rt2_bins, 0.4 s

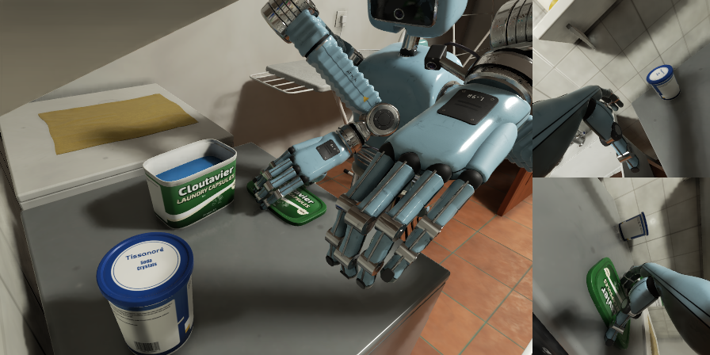R 477 9 15, 5 -53 -85, 100 4 3, 108, tips 16 26 126, 24 156 126, 7 156 126, -11 154 122, -27 153 105. L 630 322 213, 0 0 -100, -100 -1 0, 108, tips 16 -21 126, 24 -156 127, 6 -157 126, -11 -158 122, -28 -157 102. Camera 891 444 434, -53 -65 -54, -79 61 4

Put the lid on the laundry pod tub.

0 128 128 129 128 128 128 39 129 136 129 128 120 130 128 120 129 128 120 128 128 125 130 128 128 128 128 128 128 0 128 128 128 128 128 128 128 128 128 128 128 128 128 128 128
